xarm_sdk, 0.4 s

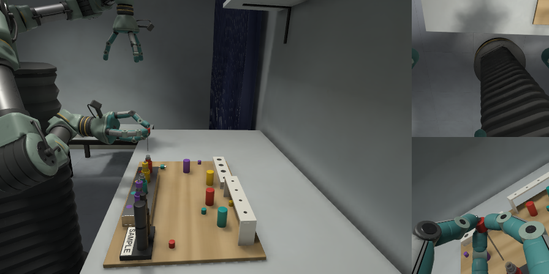R 359 -364 175, 74 -67 1, -33 -37 -87, 10, tips 0 -13 146, 12 7 146, -12 6 146. L 452 -25 360, 0 0 -100, 0 -100 0, 142, tips 0 82 147, 71 -41 147, -71 -41 147. Base. Camera 76 -1011 400, 58 74 -33, 79 -61 4
right.set_servo_cartesian([359.0, -363.7, 175.0, -89.6, -30.1, -132.3])
right.set_gripper_position(61)
right.move_thumb(0.0, -12.7, 146.3)
right.move_index(11.5, 7.1, 145.9)
right.move_middle(-11.8, 6.0, 145.8)
left.set_servo_cartesian([452.0, -25.0, 360.4, -179.9, 0.2, 0.1])
left.set_gripper_position(850)
left.move_thumb(0.0, 82.0, 146.6)
left.move_index(71.1, -41.1, 146.5)
left.move_middle(-71.1, -41.1, 146.5)
base.move(0.0, 0.0, 0.0)

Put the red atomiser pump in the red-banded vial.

right.set_servo_cartesian([359.3, -362.7, 161.9, -88.6, -30.2, -132.8])
right.set_gripper_position(0)
right.move_thumb(0.0, 2.5, 137.8)
right.move_index(-6.2, -4.0, 134.0)
right.move_middle(4.7, -6.4, 134.7)
left.set_servo_cartesian([452.0, -25.0, 360.4, -180.0, 0.2, 0.1])
base.move(0.0, -0.1, 0.0)
